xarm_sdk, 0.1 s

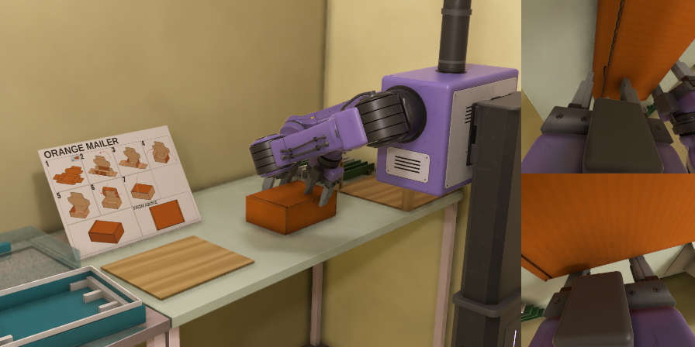R 650 -69 870, 24 18 -95, -5 98 17, 69. L 476 -62 905, 39 -11 -92, 92 0 39, 50. Base. Camera -733 1466 1554, 65 -70 -29, -73 -69 1
right.set_servo_cartesian([650.1, -69.5, 870.2, 169.9, 14.2, -179.8])
right.set_gripper_position(625)
left.set_servo_cartesian([476.1, -62.0, 904.7, 157.1, 6.1, 87.7])
left.set_gripper_position(449)
base.move(0.0, 0.0, 0.0)

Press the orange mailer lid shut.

right.set_servo_cartesian([650.2, -69.5, 869.8, 169.9, 14.2, -179.8])
left.set_servo_cartesian([475.7, -62.7, 898.5, 157.5, 6.2, 87.7])
left.set_gripper_position(446)
